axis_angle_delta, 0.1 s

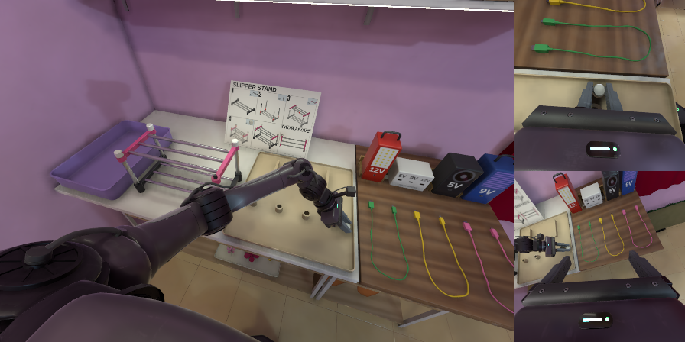R 411 -347 344, 67 11 -73, 0 -99 -15, 110. L 590 -80 25, 10 -68 -72, -99 -14 0, 23. Base. Head 26 45. Camera 127 34 664, 63 31 -71, 44 -90 0

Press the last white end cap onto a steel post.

right position: 0.0 0.0 0.0; rotation: -0.98 0.19 -0.06 0.1
left position: -0.1 0.1 2.4; rotation: -0.41 -0.64 0.65 0.1; gripper: 0.0
base: 0.0 0.0 0.0
